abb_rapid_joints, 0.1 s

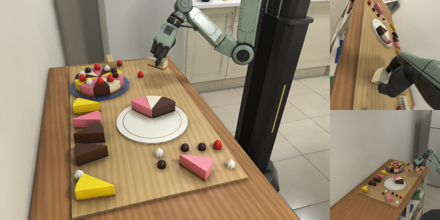R joints 30 -9 138 35 -102 -74, 431 -71 78, 28 -21 -94, 61 80 0, 19, tips 20 30 149, 20 84 150, 8 53 81, -13 50 71. Torso joints 666. Base. Camera 753 1066 579, -25 -80 -55, -96 29 1
MoveAbsJ [30.3,-8.7,138.2,35.4,-102.0,-73.5], vmax, fine, tool0;
g_MoveTo 19.0;
Set_thumb [19.8,30.3,148.5];
Set_index [19.8,83.5,149.5];
Set_middle [8.2,53.3,80.9];
Set_ring [-13.3,49.9,71.4];
Set_torso [665.5];
Set_base [0.0,0.0,0.0];

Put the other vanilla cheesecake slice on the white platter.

MoveAbsJ [29.9,-8.6,138.3,35.3,-102.1,-73.1], vmax, fine, tool0;
g_MoveTo 3.9;
Set_thumb [20.4,33.8,148.1];
Set_index [20.1,79.3,148.8];
Set_middle [8.2,53.4,80.9];
Set_ring [-13.2,49.7,72.1];
